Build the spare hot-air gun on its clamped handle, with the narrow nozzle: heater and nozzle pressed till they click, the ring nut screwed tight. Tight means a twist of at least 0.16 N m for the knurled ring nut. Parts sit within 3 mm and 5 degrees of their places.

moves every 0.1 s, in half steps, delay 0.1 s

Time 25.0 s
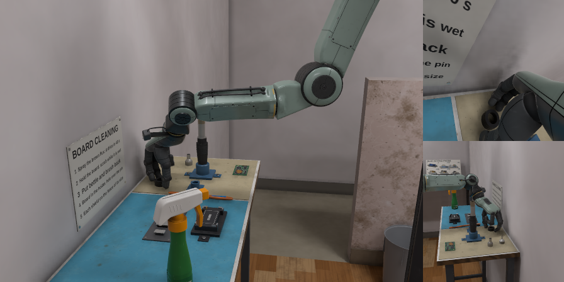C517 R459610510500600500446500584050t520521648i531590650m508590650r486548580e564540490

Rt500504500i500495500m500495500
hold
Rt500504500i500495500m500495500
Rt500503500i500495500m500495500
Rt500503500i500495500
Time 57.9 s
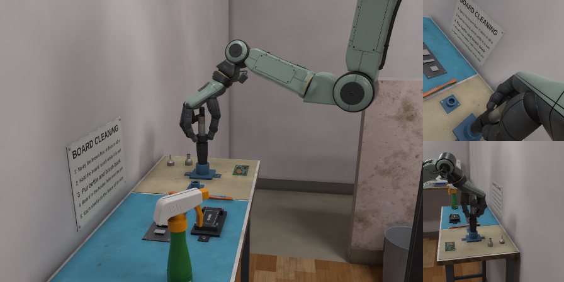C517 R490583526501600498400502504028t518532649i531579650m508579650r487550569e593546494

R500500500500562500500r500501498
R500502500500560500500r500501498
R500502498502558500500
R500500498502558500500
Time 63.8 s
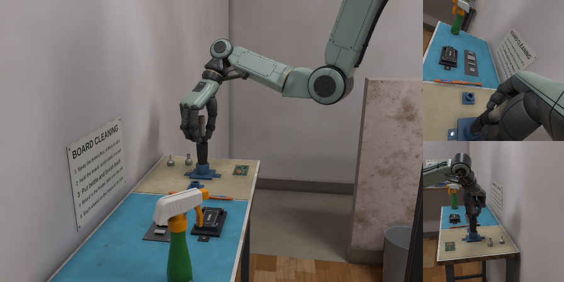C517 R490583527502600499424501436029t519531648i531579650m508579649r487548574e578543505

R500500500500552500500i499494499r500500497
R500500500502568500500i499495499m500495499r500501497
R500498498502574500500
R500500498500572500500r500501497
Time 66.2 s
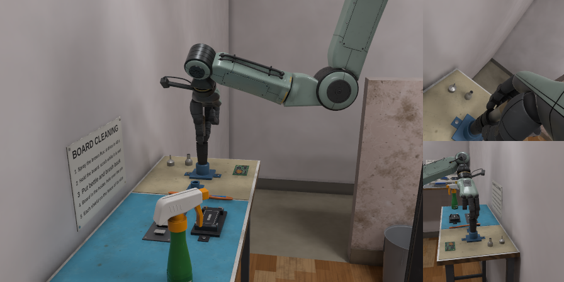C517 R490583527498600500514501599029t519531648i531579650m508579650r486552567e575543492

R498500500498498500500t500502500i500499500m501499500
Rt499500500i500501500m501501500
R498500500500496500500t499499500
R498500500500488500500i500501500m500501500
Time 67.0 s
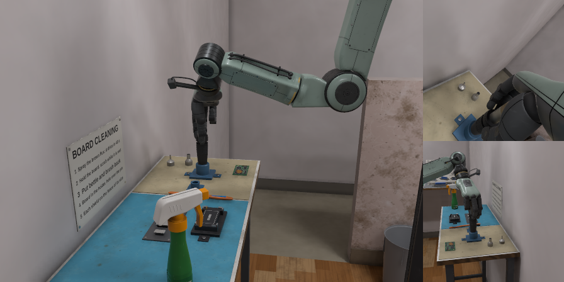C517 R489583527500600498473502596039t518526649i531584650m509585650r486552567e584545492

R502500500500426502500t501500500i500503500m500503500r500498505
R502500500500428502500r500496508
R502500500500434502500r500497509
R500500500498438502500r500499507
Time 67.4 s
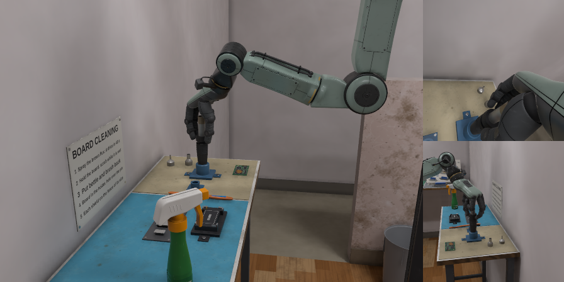C517 R490583527500600498432502573041t519526649i531586650m509587650r487548574e595546492

R500500500498440502500r500500505
R502500500500442502500
R500500500500444500500
R500500500500444500500
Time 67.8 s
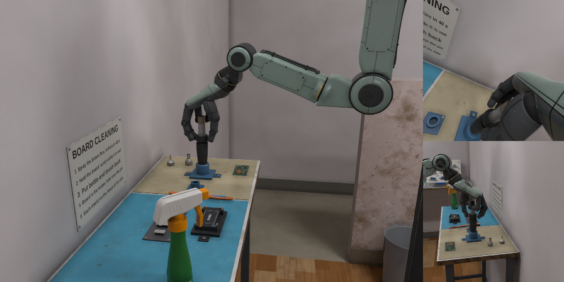C517 R490583526501600498407502536041t519526649i531586650m509587650r487548579e597546492

R500500502498442500500
R500500502498440500500
R500500500498436500500
R500500500498434500500
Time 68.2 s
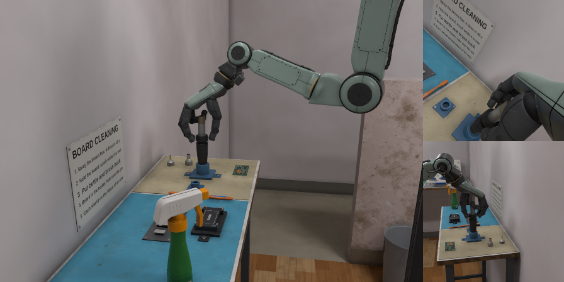C517 R490583526502600499401502490041t519526649i531586650m509587650r487548579e592545495

R500500502500430500500
R500500502500426500500
R500500500498434498500
R500500500498448498500
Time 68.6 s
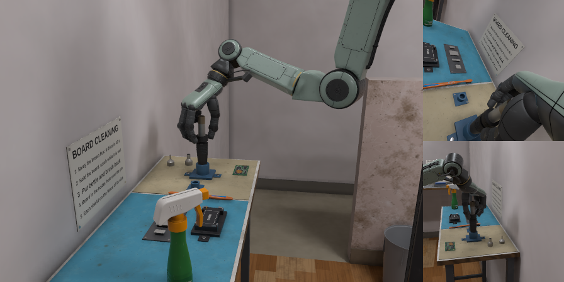C517 R490583527501600500420501441041t519526649i531586650m509587650r487548579e581544503

R500500500498468498500
hold
hold
R502500500
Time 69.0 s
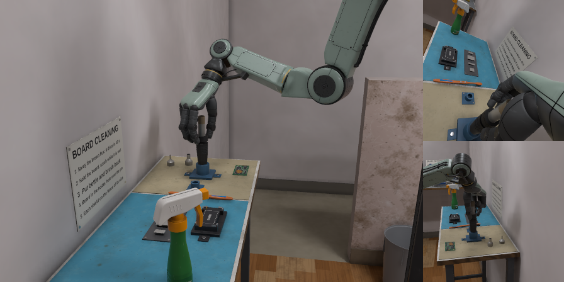C517 R490583527502600499429501430041t519526649i531586650m509587650r487548579e577542506

Rt500501500i500499500m499498500
Rt500505500i500495500m499495500
Rm500494500
Rt500505500i500495500m500495500
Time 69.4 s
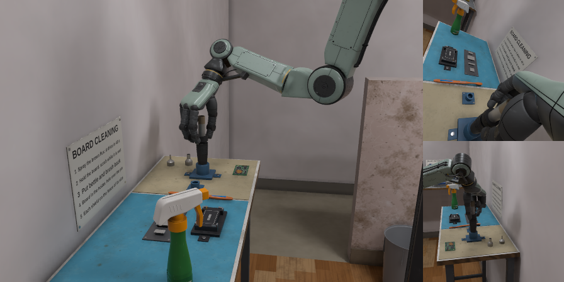C517 R490583527502600499429501430033t519530649i531582650m508582650r487548579e577542506

Rt500504500i500495500m500494500
Rt500499500i500495500m500499500
Rt501502499i500499499m500498499
Rt501506498i499498499m500497498r500500498
Rt501510498i499497499m500496498r500500496
hold
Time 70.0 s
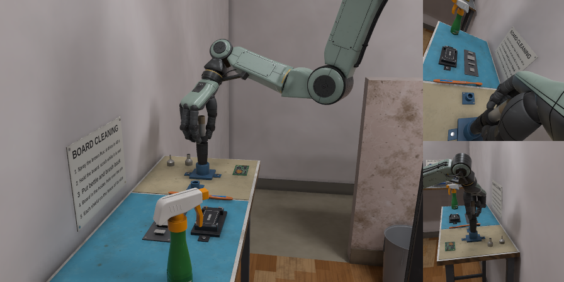C517 R490583527502600499429501430030t519531648i531580650m508580650r487549577e577542506

Rr500500496
R500500500502516500500m500496499r500500497
R500500500502538500500i500496499r500500497
R500498498500556500500t501509498m500495499r500501497
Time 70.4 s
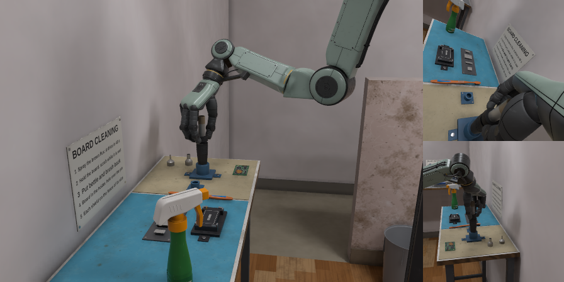C517 R490583527503600499420502441029t519532648i531580650m508580650r487549573e580543503

R500500498500570500500i499496499r500501497
R500500500502574502500t502510498i499495499r500501497
R500500498502570502500r500501497
R498500498502566500500
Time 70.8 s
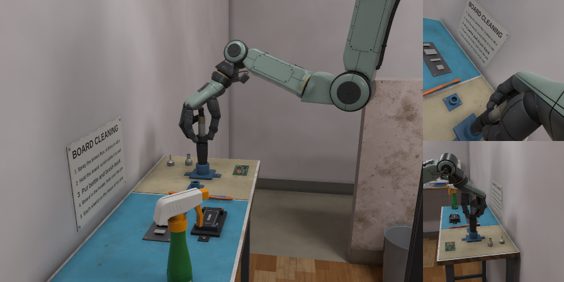C517 R490583527502600498400502497028t518532648i531579650m508579650r487550569e591545495

R498500500502562500500
R500500500502560502500i499496499r500502499
R498500500502558502500
R498500500500558500500
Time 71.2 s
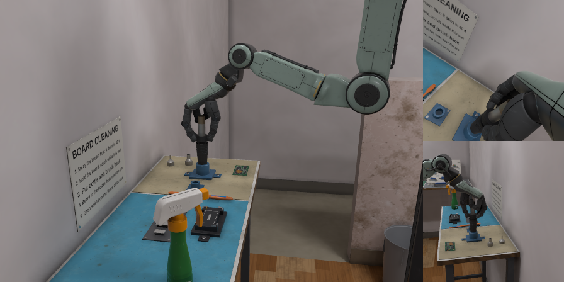C517 R490583527501600498407501536028t518531648i531579650m508579650r486552568e597546491

R498500500500558500500
R498500500502558500500
R498500500502560500500
R498500500500564498500
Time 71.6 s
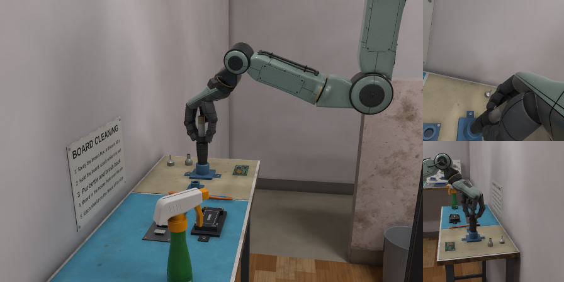C517 R490583527499600498437501578028t518531648i531579650m508579650r486552568e596546492

R496500500500568498500
R496500500500572498500
R498500500500574498500
R498500502502572498500t504511498
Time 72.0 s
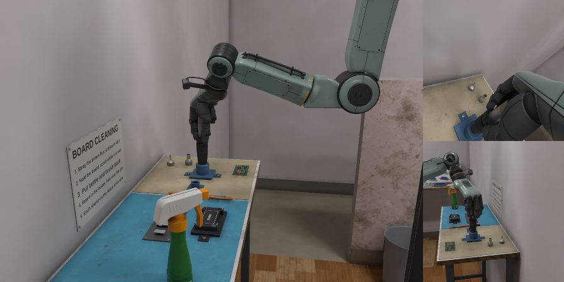C517 R490583526498600498481501598028t518531648i531578650m508579650r486552568e585545492

R496500502502562498500
R496500500500544498500
R498500502498520498500
R498500502498506498500
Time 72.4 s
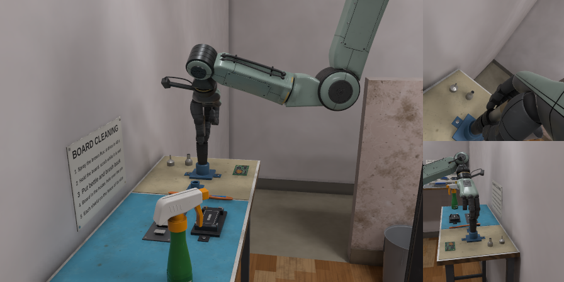C517 R490583527498600499514501599028t518531648i531578650m508579650r486552568e575543492

hold
hold
R498500502500498498500t503507499i500498500m500497499
Rt500501500i500499500m500499500
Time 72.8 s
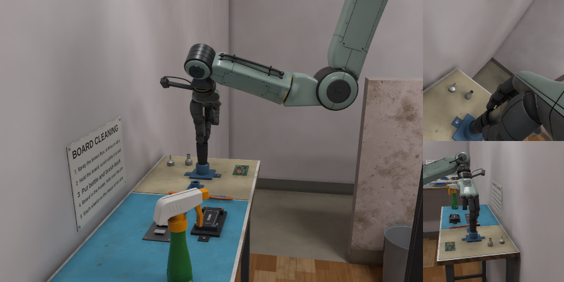C517 R490583527498600499514501599029t518531649i531578650m508579650r486552568e575543492

R498500502500496500500t500499500i500501500m500501500
R498500500500490500500
R498500500500474500500t501500500i500502500m500502500
R498500500498458500500t501500500
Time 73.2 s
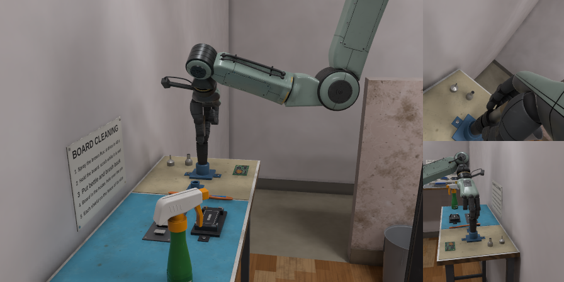C517 R489583527498600499504501600032t518529649i531579650m508581650r486552568e577544492

R502500500498442500500t500496500i500504500m500504500
R504500500500428500500t500495500i500506500m500505500r500498505
R502500500500426500500t501496500r500499506
R502502500500428500500t501499500r500499506
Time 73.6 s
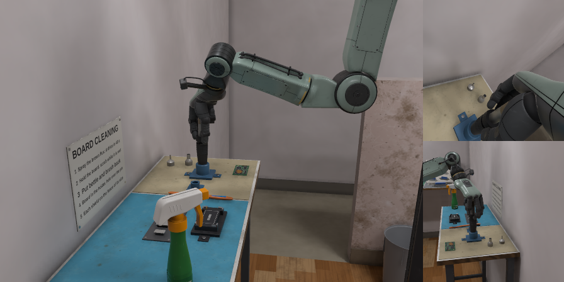C517 R489583527500600498456502590041t518525649i531585650m508585650r487551571e590545492

R500502500500432502500t501501500r500499506
R500500500500438502500r500498505
R502500500500440502500r500498505
R502500500498440500500
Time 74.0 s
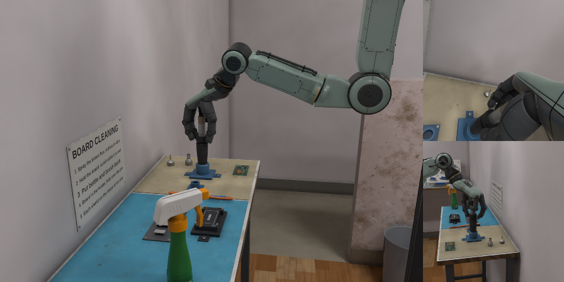C517 R490583527501600498415502553041t519526649i531586650m508586650r487549579e597546491

R500500500498442500500
R500500500498444502500
R500500500498442502500
R500500502500440500500
